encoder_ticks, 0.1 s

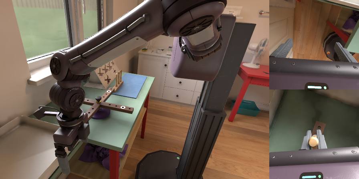R joints 89 4 -112 60 -47 -9 129, 674 31 135, 47 16 -87, 32 -95 0, 13. L joints -38 118 9 100 -55 16 116, 424 464 155, 0 0 -100, 0 -100 0, 110. Torso joints 771. Base. Camera 212 782 568, 11 -89 -45, -98 -16 7
3060,2099,775,2731,1514,1941,3511,13,1619,3386,2147,3185,1426,2229,3373,110,771,0,0,2048

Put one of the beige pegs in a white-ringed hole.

3047,2096,771,2722,1526,1937,3504,0,1619,3386,2148,3185,1426,2229,3373,110,771,0,0,2048
